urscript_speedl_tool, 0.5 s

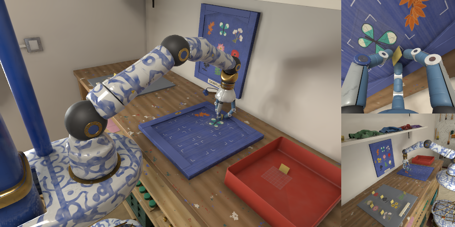R 261 560 887, -1 100 1, 59 -1 81, 23, tips 0 -19 147, 17 10 146, -17 10 146. Base. Camera 593, 2 53 85, 100 -3 0

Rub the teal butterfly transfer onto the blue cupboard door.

speedl(in_tool([-0.001, -0.007, -0.004, 0.00, 0.00, 0.00]), a=5)
rq_move(245)
set_thumb([0.000, 0.015, 0.000])
set_index([-0.009, -0.005, 0.000])
set_middle([0.009, -0.007, 0.000])
set_base([0.000, 0.000, 0.000])
